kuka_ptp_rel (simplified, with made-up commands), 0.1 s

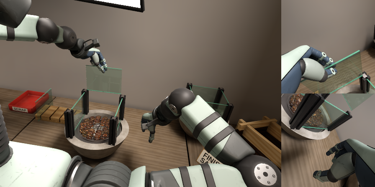R joints 160 80 50 132 70 -12 -63, 394 -282 1019, 0 -1 -100, 87 49 0, 30, tips 13 10 105, 12 69 105, 5 36 62, -8 34 55. L joints 155 5 50 91 29 -16 24, 537 -76 1187, 11 -50 -86, -99 -4 -10, 0, tips 13 -32 104, 19 -44 105, 6 -44 106, -9 -32 50. Torso joints 686. Base. Camera -181 -263 1490, 88 4 -47, 10 -99 11

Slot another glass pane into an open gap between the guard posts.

R: GRIP(31.0)
L: PTP_REL {A1 -0.22, A2 -0.02, A3 -0.04, A4 0.31, A5 -0.08, A6 0.48, A7 0.09}
L: GRIP(0.1)
